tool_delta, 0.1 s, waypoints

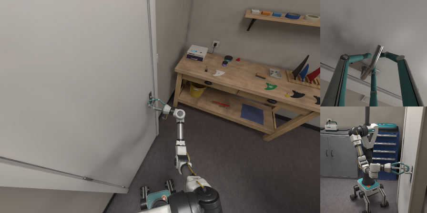R -99 797 652, -90 0 43, 0 -100 0, 17, tips 0 -15 200, 13 7 199, -13 7 199. Base. Head -12 52. Camera 1819, 0 79 61, 100 0 0

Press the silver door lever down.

R500499500500501499497t500505499i496498499m504498499 B500500500 E499500
